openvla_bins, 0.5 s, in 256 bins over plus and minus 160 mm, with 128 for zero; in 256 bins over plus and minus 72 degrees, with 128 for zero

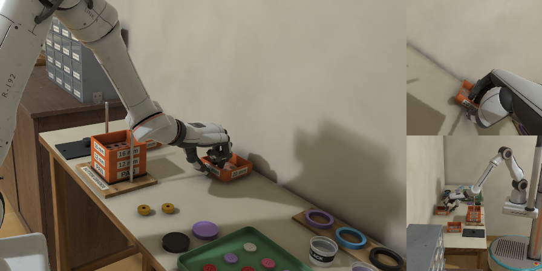R 24 85 1117, 25 77 59, 74 -54 39, 21, tips 21 45 176, 34 88 178, 9 88 178, -14 57 94, -30 55 85. Base. Camera 1331, 9 -92 -38

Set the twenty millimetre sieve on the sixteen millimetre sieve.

128 130 128 128 128 128 10 128 133 128 128 121 128 128 119 127 128 128 128 128 128 128 128 128 128
